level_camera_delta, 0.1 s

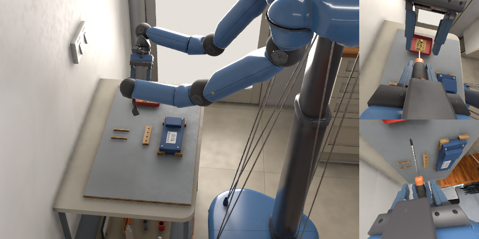R -166 1269 1639, -6 75 -66, 100 0 -10, 56. L -171 1286 1586, 7 71 71, 100 0 -10, 32. Base. Camera 1468, 0 67 74, 100 0 0

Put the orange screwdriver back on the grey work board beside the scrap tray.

R499517484500500500500 L500500500500500500468 B500500500
